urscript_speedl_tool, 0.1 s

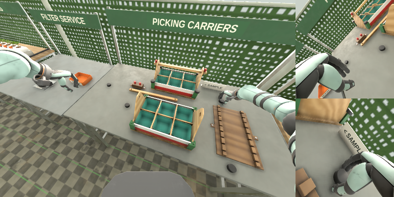R 536 563 475, 0 100 0, 9 0 100, 47, tips 13 10 105, 18 69 106, 3 69 106. L -361 337 366, 0 100 0, -34 0 -94, 18, tips 13 -24 105, 18 -55 105, 3 -54 105. Base. Head 0 42. Camera 577, 0 75 66, 100 0 0

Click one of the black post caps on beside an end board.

speedl(in_tool([0.000, 0.000, 0.000, 0.00, 0.00, 0.00]), a=5) # right
rq_move(139) # right
set_thumb([0.000, 0.010, 0.000]) # right
set_index([0.000, -0.010, 0.000]) # right
set_middle([0.000, -0.015, 0.000]) # right
speedl(in_tool([0.000, 0.000, 0.000, 0.00, 0.00, 0.00]), a=5) # left
rq_move(198) # left
set_thumb([0.000, 0.000, 0.000]) # left
set_index([0.000, 0.000, 0.000]) # left
set_middle([0.000, 0.000, 0.000]) # left
set_base([0.000, 0.000, 0.00])
set_head([0.00, 0.00])
